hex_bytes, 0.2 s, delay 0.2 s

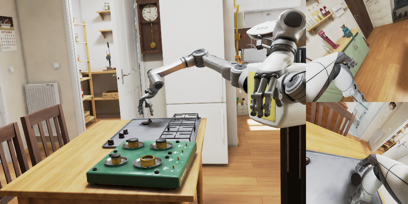R -79 440 2031, 1 100 0, -68 1 73, 80, tips 11 2 134, 25 99 136, 7 99 136, -11 43 71. L 293 187 828, 0 100 1, 69 0 72, 104, tips 9 10 133, 25 -112 135, 6 -113 135, -11 -113 131. Base. Camera 539, -1 18 98, 100 8 0

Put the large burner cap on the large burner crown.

77C8C28F6800800800394800800800800800800800800800800800800800800800800800800000800800800800800800800800800800800800800800800
